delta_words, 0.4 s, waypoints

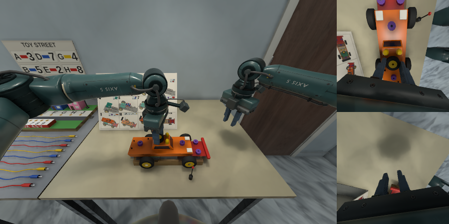R 257 299 364, 0 100 1, 52 1 -86, 25. L -36 314 290, 0 100 0, -25 0 -97, 36. Base. Head 0 35. Camera 433, 0 57 82, 100 0 0

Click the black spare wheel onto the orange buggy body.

L down 10 close 8 E501500
